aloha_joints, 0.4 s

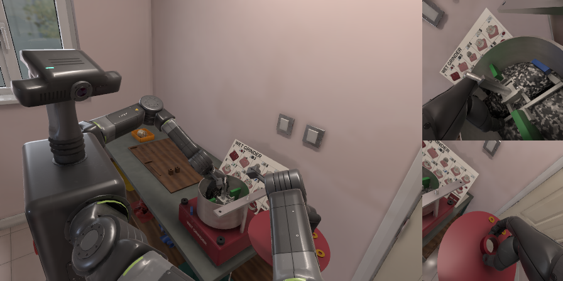R joints 126 76 -111 121 78 -71 47, 425 -326 342, 0 0 -100, 100 1 0, 41, tips 15 17 125, 23 73 125, 7 74 125, -10 43 56, -22 42 51. L joints 101 21 -116 103 55 -71 92, 501 68 174, 0 14 -99, -100 -1 0, 64, tips 15 -7 125, 24 -86 125, 7 -85 125, -10 -42 57, -22 -41 51. Torso joints 382. Base. Camera -46 -549 812, 56 71 -43, 80 -59 8
[1.756, 0.367, -2.032, 1.793, 0.954, -1.234, 1.597, 0.66, 0.015, -0.007, 0.125, 0.024, -0.086, 0.125, 0.007, -0.085, 0.125, -0.010, -0.042, 0.057, -0.022, -0.041, 0.051, 2.202, 1.325, -1.944, 2.120, 1.358, -1.244, 0.823, 0.43, 0.015, 0.017, 0.125, 0.023, 0.073, 0.125, 0.007, 0.074, 0.125, -0.010, 0.043, 0.056, -0.022, 0.042, 0.051, 0.382, 0.000, 0.000, 0.000]

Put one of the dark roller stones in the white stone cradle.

[1.764, 0.372, -2.027, 1.800, 0.962, -1.239, 1.592, 0.76, 0.015, -0.003, 0.124, 0.024, -0.091, 0.125, 0.007, -0.091, 0.125, -0.010, -0.040, 0.062, -0.021, -0.040, 0.056, 2.204, 1.325, -1.944, 2.121, 1.359, -1.246, 0.823, 0.27, 0.017, 0.047, 0.117, 0.021, 0.058, 0.121, 0.007, 0.059, 0.120, -0.011, 0.043, 0.056, -0.022, 0.042, 0.050, 0.382, 0.000, 0.000, 0.000]
